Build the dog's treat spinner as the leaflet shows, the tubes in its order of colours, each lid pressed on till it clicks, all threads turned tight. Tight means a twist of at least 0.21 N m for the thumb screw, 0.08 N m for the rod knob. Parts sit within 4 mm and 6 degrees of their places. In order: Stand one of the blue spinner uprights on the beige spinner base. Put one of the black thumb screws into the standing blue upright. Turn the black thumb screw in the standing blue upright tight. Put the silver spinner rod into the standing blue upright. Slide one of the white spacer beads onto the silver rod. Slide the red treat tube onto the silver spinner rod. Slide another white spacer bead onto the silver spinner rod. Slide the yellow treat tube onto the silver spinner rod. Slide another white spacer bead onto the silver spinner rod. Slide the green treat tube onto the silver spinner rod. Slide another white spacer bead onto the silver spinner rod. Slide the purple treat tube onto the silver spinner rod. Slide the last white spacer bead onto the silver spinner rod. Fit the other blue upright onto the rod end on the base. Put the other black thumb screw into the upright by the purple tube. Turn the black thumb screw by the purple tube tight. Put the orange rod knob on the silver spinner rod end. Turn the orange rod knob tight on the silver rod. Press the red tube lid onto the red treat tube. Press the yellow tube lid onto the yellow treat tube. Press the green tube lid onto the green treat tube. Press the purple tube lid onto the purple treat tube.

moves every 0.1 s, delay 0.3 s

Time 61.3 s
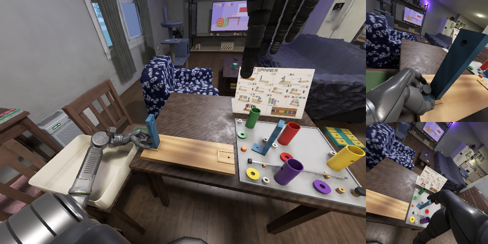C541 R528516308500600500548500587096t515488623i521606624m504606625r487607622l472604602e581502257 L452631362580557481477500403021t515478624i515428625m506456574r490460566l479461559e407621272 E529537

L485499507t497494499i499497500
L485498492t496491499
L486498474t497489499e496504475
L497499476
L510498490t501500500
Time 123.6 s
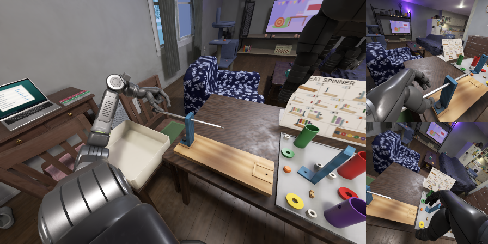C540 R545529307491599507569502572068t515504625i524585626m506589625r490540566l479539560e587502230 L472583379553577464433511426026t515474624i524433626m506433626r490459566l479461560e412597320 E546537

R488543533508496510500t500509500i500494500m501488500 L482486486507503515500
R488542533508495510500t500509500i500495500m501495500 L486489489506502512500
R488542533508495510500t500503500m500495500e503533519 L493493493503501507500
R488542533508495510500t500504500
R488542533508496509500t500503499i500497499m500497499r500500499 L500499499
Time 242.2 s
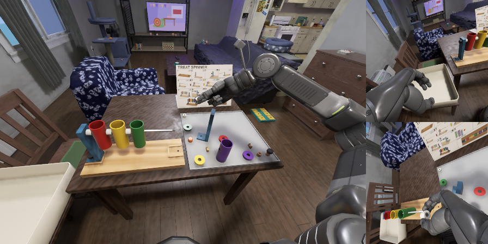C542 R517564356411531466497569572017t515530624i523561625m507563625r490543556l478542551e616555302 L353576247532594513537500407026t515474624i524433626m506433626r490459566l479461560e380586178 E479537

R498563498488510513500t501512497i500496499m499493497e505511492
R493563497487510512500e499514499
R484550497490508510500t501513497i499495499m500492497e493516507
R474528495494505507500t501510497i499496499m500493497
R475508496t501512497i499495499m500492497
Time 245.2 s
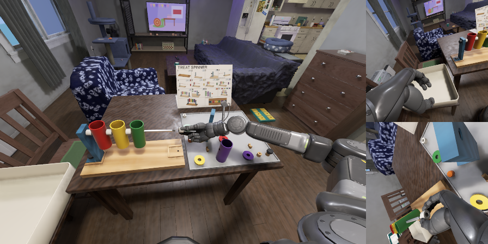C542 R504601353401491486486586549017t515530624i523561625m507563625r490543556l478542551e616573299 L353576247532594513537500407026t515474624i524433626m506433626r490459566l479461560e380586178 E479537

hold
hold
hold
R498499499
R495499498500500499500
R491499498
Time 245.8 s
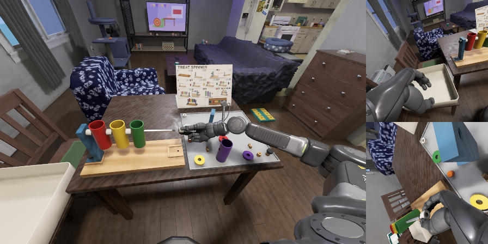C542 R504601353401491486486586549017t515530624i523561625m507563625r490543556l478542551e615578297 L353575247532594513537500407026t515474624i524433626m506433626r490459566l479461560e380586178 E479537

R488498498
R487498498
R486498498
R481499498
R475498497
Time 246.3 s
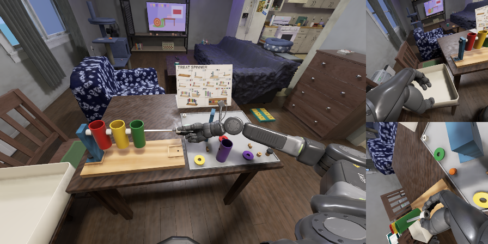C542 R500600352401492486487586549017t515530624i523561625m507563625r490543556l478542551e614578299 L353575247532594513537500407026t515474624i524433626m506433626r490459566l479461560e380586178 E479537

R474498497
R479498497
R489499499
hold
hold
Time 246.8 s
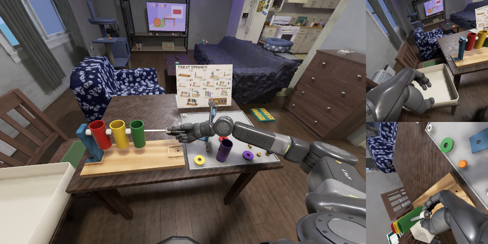C542 R489600351401492486486586549017t515530624i523561625m507563625r490543556l478542551e608582304 L353576247532594513537500407026t515474624i524433626m506433626r490459566l479461560e380586178 E479537

R501500500
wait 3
Rt500504499i500499500m500497499
Rt499500500i500499500m500499500
Rt500499500i500501500m500501500
Rt500499500i500502500m500502500
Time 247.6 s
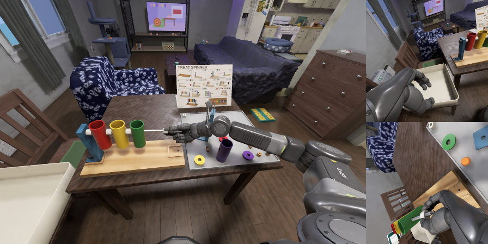C542 R487600350401492486487586549017t515530624i524561625m507563625r490543556l478542551e606583305 L353576247532594513537500407026t515474624i524433626m506433626r490459566l479461560e380586178 E479537

Rt500498500i500503500m500503500
Rt500497500i500503500m500503500
Ri500505500m500504500r500500501l500500501
Rr500498504l501498503
Ri500503500r500499503l501498505
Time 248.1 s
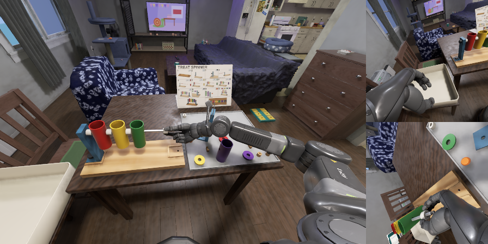C542 R487600350401492486487586549022t515527624i524563625m507566626r490543556l478542551e606583305 L353576247532594513537500407026t515474624i524433626m506433626r490459566l479461560e380586178 E479537

Ri500502500r500498506l500499503
Rl500500502
Rr500500504l500500502
Rr500500502
Rr500500502l500500502
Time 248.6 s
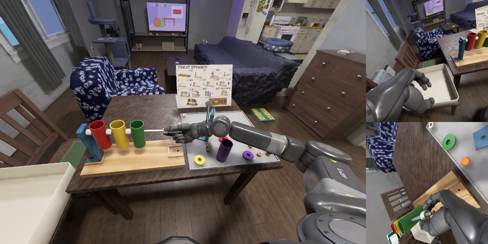C542 R487600350401492486487586549028t515525624i524568625m507569626r490541561l478540555e606583305 L353576247532594513537500407026t515474624i524433626m506433626r490459566l479461560e380586178 E479537

Rr500500502l500500502
Rr500500502
Re498509497
Re495518494
Rl501499501e493524492
Re492526491
Re490527490
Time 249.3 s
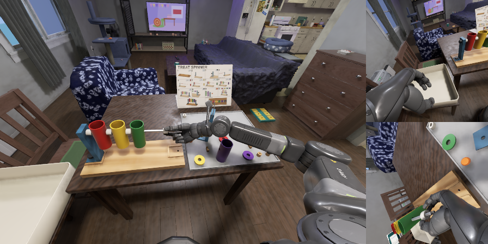C542 R487600350401492486487586549029t515525624i524569625m507569626r490540566l478540559e606584305 L353576247532594513537500407026t515474624i524433626m506433626r490459566l479461560e380586178 E479537

Re488527490
Re486528489
Re487523491
hold
hold
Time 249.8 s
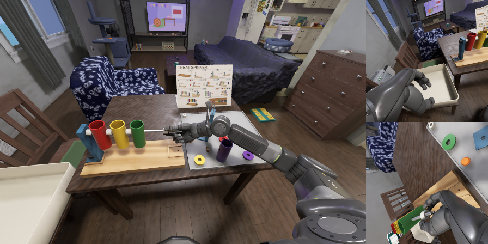C542 R487600350401492486487586549029t515525624i524569625m507569626r490540566l479539560e602596300 L353576247532594513537500407026t515474624i524433626m506433626r490459566l479461560e380586178 E479537

hold
R514500503503498498500t500497500i500503500m499502500
R529500505506495495500t500491500i500508500m499508500
R545500508510492493500t500486500i500513500m500513500
R552499507512490492500t500483500i500516500m500516500
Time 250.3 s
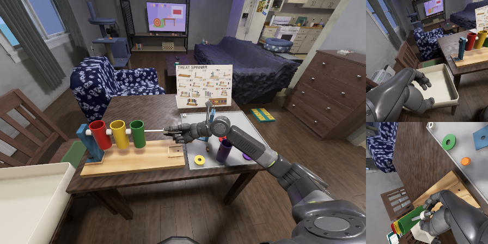C541 R487600350401492486487586549029t515525624i524569625m507569626r490540566l479539560e598602298 L353576247532594513537500407026t515474624i524433626m506433626r490459566l479461560e380587178 E479537

R552494504513489491500t500488500
R545489498513488490500
R538484494514488490500
R532481490514488490500
R528479487514488490500
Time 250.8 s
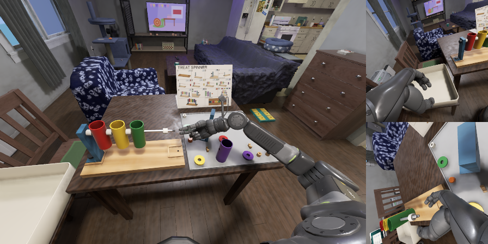C542 R507600352404507474489579560064t515507624i524586625m506586626r490540566l479539560e610592294 L353576247532594513537500407026t515474624i524433626m506433626r490459566l479461560e380587178 E479537

R525476485513488490500
R524476483513489491500
R523475482514489491500e517462487
R522478481514488490500e514470486
R522481481514488490500e508491487
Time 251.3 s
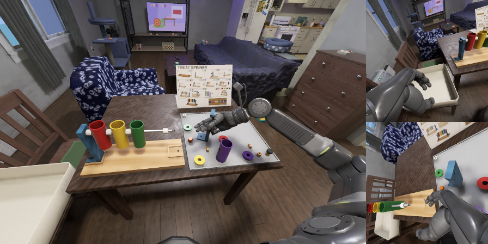C541 R523592346414531460488565575068t515505624i524588625m506588626r490540566l479539560e620578290 L353576247532594513537500407026t515474624i524433626m506433626r490459566l479461560e380587178 E479537

R522486480513488490500e503514488
R523490480513488491500
R525493480513488491500
R525498480513488490500
R525503479513488490500
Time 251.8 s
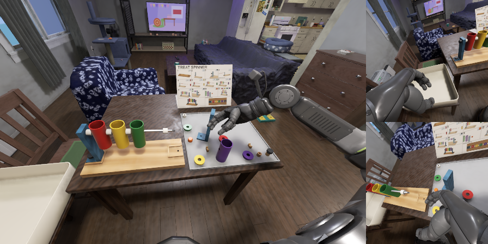C542 R535582336430555455482548586068t515505624i524588625m506588626r490540566l479539560e626569283 L353575247532594513537500407026t515474624i524433626m506433626r490459566l479461560e380586178 E479537

R524507479513488490500
R523510481513489490500
R521511485513488490500
R517510491513488490500
R513510497513488490500
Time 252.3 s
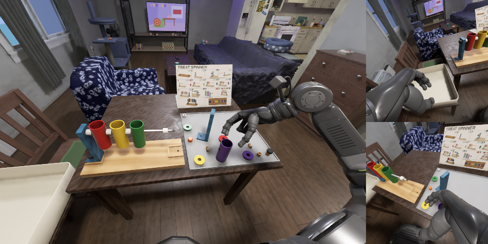C542 R548583326449575458471531591068t515505624i524588625m506588626r490540566l479539560e624583277 L353575247532594513537500407026t515474624i524433626m506433626r490459566l479461560e380586178 E479537

R509509504514488490500
R505509511513488490500
R501507519513489490500
R497507526514489490500
R493507531514489491500
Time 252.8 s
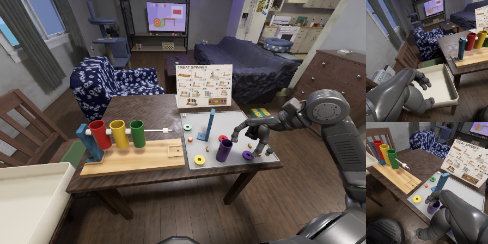C541 R556588322471591470457516589068t515505624i524588625m506588626r490540566l479539560e622591272 L353575247532594513537500407026t515474624i524433626m506433626r490459566l479461560e380586179 E479537

R491509534514488491500e502480516
R491514535514489491500e502483513
R492521533513490491500
R494529522509493495500
R497531511504497498500
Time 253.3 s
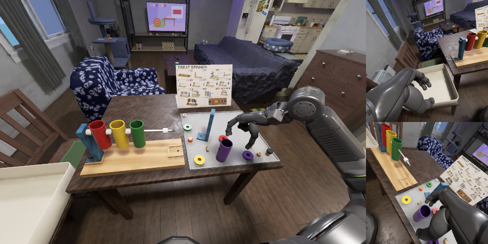C542 R555592335491599488442505581068t515505624i524588625m506588626r490540566l479539560e624583277 L353575247532594513537500407026t515474624i524433626m506433626r490459566l479461560e380586178 E479537

R499522502
R500508501
hold
hold
hold
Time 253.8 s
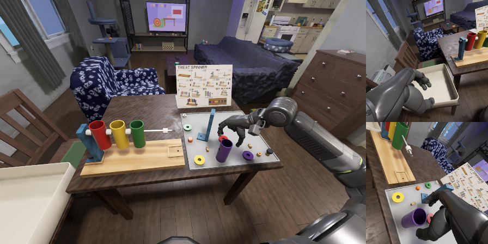C542 R554605345501600499434501575068t515505624i524588625m506588626r490540566l479539560e624582278 L353576247532594513537500407026t515474624i524433626m506433626r490459566l479461560e380586178 E479537

hold
R500500500
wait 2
R500500501
hold
R500508501
R499523500500501500500
R499531500
R499526501501501501500
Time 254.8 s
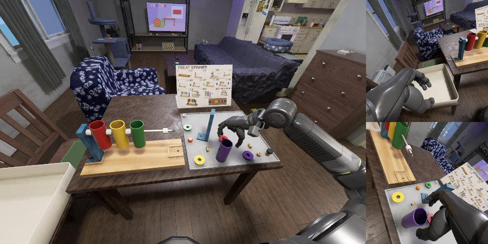C541 R553605345500600500434501575068t515505624i524588625m506588626r490540566l479539560e624583278 L353576247532594513537500407026t515474624i524433626m506433626r490459566l479461560e380587178 E479537

R500516501
hold
hold
R500500501
Rt500507500i500494500m500494500
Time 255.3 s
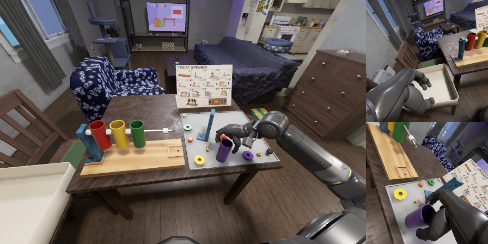C541 R553616345500600500435500576068t515505624i524588625m506588626r490540566l479539560e622589274 L353576247532594513537500407026t515474624i524433626m506433626r490459566l479461560e380586178 E479537

Rt500512500i500489500m500489500
Rt500512500i500488500m500488500
Rt500511500i500490500
Rt500504500i500499500m500498499r500500499
Rt501512498i499497499m500495498r500500497l500500498
Rt502519496i499493498m500492497
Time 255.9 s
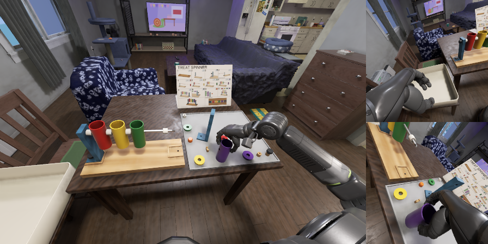C541 R553616345500600500435499576048t515515625i524577625m506578626r490540566l479539560e622589274 L353576247532594513537500407026t515474624i524433626m506433626r490459566l479461560e380587178 E479537

Ri499492499r500500497l501500497
Rt501520496i499489498m500488497r500500497
Rl501501497
Rr500500497
Ri499489499l500500498
Rt500520496r500500497l500500498
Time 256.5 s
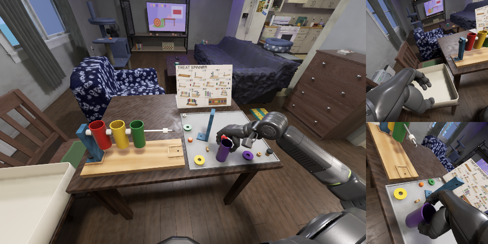C541 R553616345500600500435499576045t516517624i524577625m506578625r490540562l479539557e622589274 L353576247532594513537500407026t515474624i524433626m506433626r490459566l479461560e380586178 E479537

R499498501
R495490502
R489481503500499500500r499501498l500501498
R478477506500498501500
R468479507
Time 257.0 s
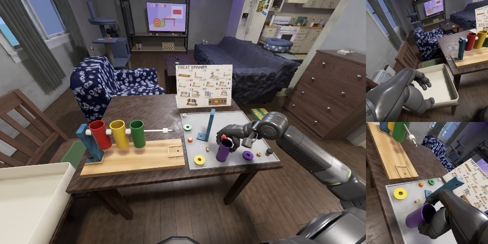C541 R553616345500600500435499576045t515517624i524577625m506577625r491540559l479540553e622589274 L353576247532594513537500407026t515474624i524433626m506433626r490459566l479461560e380586178 E479537

R461481509499499502500e482496539
R458482510t501520496r500502499l500501499e470514541
R454482510499499503500
R453481510500499503500
R452481509500499503500
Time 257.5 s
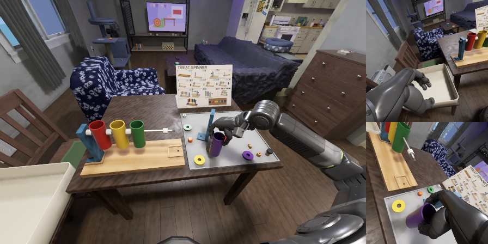C541 R541607347499600500434499575045t515517624i524576625m506577625r490541557l479541551e620583287 L353576247532594513537500407026t515474624i524433626m506433626r490459566l479461560e380587178 E479537

R451482509500499503500
R455486507500497503500
R463491504500495502500
R476496501500495502500
R489498500
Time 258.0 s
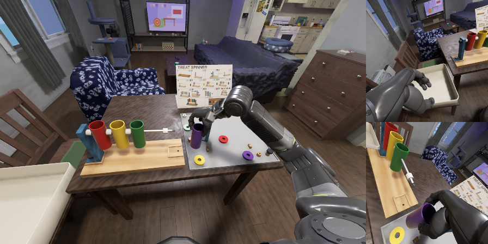C542 R518598351495600499432497574045t515517624i524576625m506577625r490543556l478542550e598591307 L353576247532594512537500407026t515474624i524433626m506433626r490459566l479461560e380586178 E479537

hold
hold
hold
hold
hold
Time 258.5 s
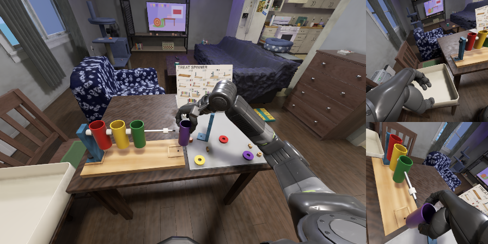C542 R507596353492600498429496570045t515517624i524576625m506577625r490543556l478542550e589593313 L353576247532594512537500407026t515474624i524433626m506433626r490459566l479461560e380586178 E479537

hold
R498501501
R496502502499499501500
R492503503
R491502503498499502500
R489501501
R488499500
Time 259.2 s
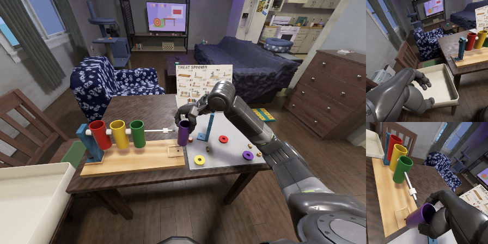C542 R506597353491600498428495569045t515517624i524576625m506577625r490543556l478542550e588593313 L353576247532594513537500407026t515474624i524433626m506433626r490459566l479461560e380586178 E479537

R485498498
R482498497t504521496i499491498m500490498
R477499496t508523497i499494499
R473498495t512524497i500498500m500493499
R471498495i500501500
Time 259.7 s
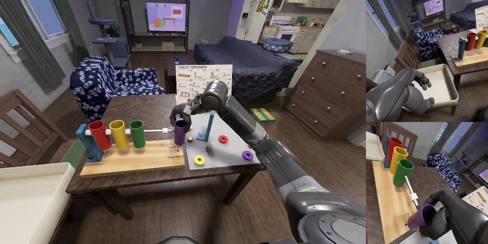C542 R500597353491599496428496569044t509514624i523572625m506575625r490543556l478542550e583594315 L353575247532594512537500407026t515474624i524433626m506433626r490459566l479461560e379586178 E479537

R473498496t501516496i500494499m500490498
R468497495t496487503i501503501m500503502r500498507l501498507
R463497495m500505502
R473497496t498486503
Rr500500502
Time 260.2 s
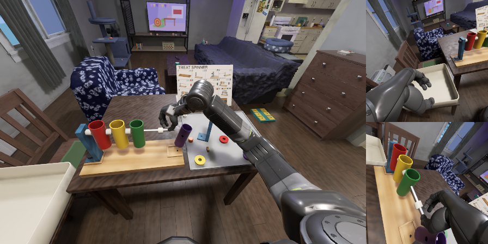C542 R488596351490599496428496569012t518538621i523566624m506565623r490543556l478542551e574594319 L353576247533594512537500407026t515474624i524433626m506433626r490459566l479461560e380586178 E479537

Rr500500502l500500502
Rr500500502
R501499500r500500502
Rr500500502l500500501
Rt500501500i500499500m500499500
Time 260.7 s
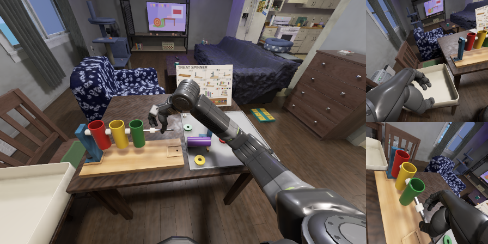C542 R478596350490599496428496569034t515522624i524572625m506571625r490541564l479539558e564594321 L354576247532594512537500407026t515474624i524433626m506433626r490459566l479461560e380586178 E479537

R501488500
R501470500
R501467500
R501480500
hold
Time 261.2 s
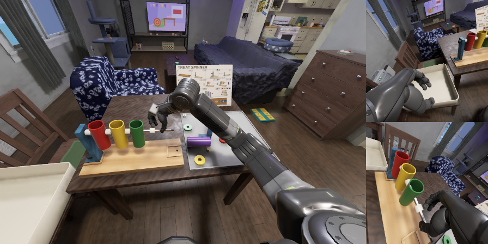C542 R478593350490599496428496569033t515523624i524571625m506571625r490541566l479539560e563593321 L354576247532594512537500407026t515474624i524433626m506433626r490459566l479461560e380586178 E479537

hold
hold
hold
R501499499
hold
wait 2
